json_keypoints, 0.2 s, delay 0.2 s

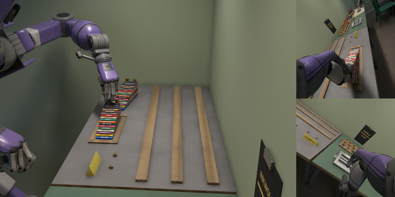R 348 -432 123, 0 0 -100, 100 0 0, 16, tips 17 25 107, 17 69 108, 6 44 74, -10 40 66. L 452 167 82, 1 0 -100, -54 84 -1, 6, tips 16 -36 124, 25 -56 126, 6 -57 124, -10 -42 57. Base. Camera 706 -1086 558, -7 93 -35, 100 8 0
{"right": {"points": [348.2, -431.5, 243.4, 330.4, -431.8, 123.4, 366.4, -431.9, 123.5], "thumb": [17.1, 25.2, 106.7], "index": [17.3, 68.6, 107.6], "middle": [6.0, 43.7, 74.2], "ring": [-10.2, 39.9, 65.8]}, "left": {"points": [450.3, 167.2, 201.7, 444.9, 178.2, 81.6, 459.0, 156.2, 81.9], "thumb": [15.6, -35.7, 123.8], "index": [24.7, -56.2, 125.9], "middle": [5.7, -57.4, 124.3], "ring": [-9.8, -42.1, 56.6]}, "base": [0.0, 0.0, 0.000]}

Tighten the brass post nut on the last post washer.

{"right": {"points": [348.3, -431.0, 243.3, 330.4, -431.4, 123.3, 366.6, -431.5, 123.4], "thumb": [17.1, 25.2, 107.0], "index": [17.3, 67.9, 107.5], "middle": [6.0, 43.7, 74.3]}, "left": {"points": [453.4, 167.8, 201.8, 455.2, 176.1, 81.7, 451.3, 156.5, 82.0], "thumb": [15.8, -45.1, 120.9], "index": [22.5, -49.5, 123.2], "middle": [5.7, -53.5, 123.3], "ring": [-9.8, -42.9, 55.7]}}
